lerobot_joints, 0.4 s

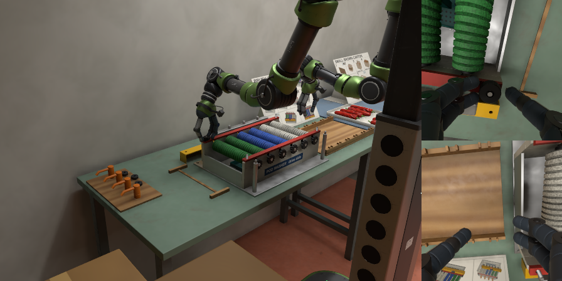R joints 1 -1 103 -41 -98 -99, 459 -300 164, 0 0 -100, 0 100 0, 53, tips 0 -35 145, 12 35 147, -12 35 147. L joints -9 20 73 -40 -101 -80, 575 213 138, 0 1 -100, -9 100 1, 33, tips 0 26 146, 12 -24 147, -12 -23 147. Torso joints 772. Base. Camera -531 1125 719, 70 -60 -39, -65 -76 0
{"right_j1.pos": 1.1, "right_j2.pos": -0.5, "right_j3.pos": 103.0, "right_j4.pos": -40.6, "right_j5.pos": -98.4, "right_j6.pos": -98.9, "right_grip.pos": 42, "right_thumb_x.pos": 0.0, "right_thumb_y.pos": -35.1, "right_thumb_z.pos": 145.1, "right_index_x.pos": 11.5, "right_index_y.pos": 35.1, "right_index_z.pos": 146.7, "right_middle_x.pos": -11.5, "right_middle_y.pos": 35.1, "right_middle_z.pos": 146.6, "left_j1.pos": -9.0, "left_j2.pos": 19.6, "left_j3.pos": 72.6, "left_j4.pos": -39.8, "left_j5.pos": -100.6, "left_j6.pos": -80.4, "left_grip.pos": 26, "left_thumb_x.pos": 0.0, "left_thumb_y.pos": 26.1, "left_thumb_z.pos": 145.7, "left_index_x.pos": 11.5, "left_index_y.pos": -24.2, "left_index_z.pos": 146.6, "left_middle_x.pos": -11.5, "left_middle_y.pos": -23.3, "left_middle_z.pos": 146.6, "t1.pos": 772.0, "forward.pos": 0.0, "left.pos": 0.0, "turn_left.pos": 0.0}

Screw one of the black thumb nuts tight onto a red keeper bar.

{"right_j1.pos": 1.1, "right_j2.pos": -0.4, "right_j3.pos": 102.9, "right_j4.pos": -40.6, "right_j5.pos": -98.4, "right_j6.pos": -98.9, "right_grip.pos": 42, "right_thumb_x.pos": 0.0, "right_thumb_y.pos": -35.3, "right_thumb_z.pos": 145.2, "right_index_x.pos": 11.5, "right_index_y.pos": 35.1, "right_index_z.pos": 146.7, "right_middle_x.pos": -11.5, "right_middle_y.pos": 35.1, "right_middle_z.pos": 146.5, "left_j1.pos": -9.0, "left_j2.pos": 19.8, "left_j3.pos": 72.4, "left_j4.pos": -39.8, "left_j5.pos": -100.5, "left_j6.pos": -80.3, "left_grip.pos": 25, "left_thumb_x.pos": 0.0, "left_thumb_y.pos": 25.8, "left_thumb_z.pos": 145.4, "left_index_x.pos": 11.5, "left_index_y.pos": -23.7, "left_index_z.pos": 146.3, "left_middle_x.pos": -11.5, "left_middle_y.pos": -22.7, "left_middle_z.pos": 146.6, "t1.pos": 772.0, "forward.pos": -0.3, "left.pos": -0.1, "turn_left.pos": 0.0}
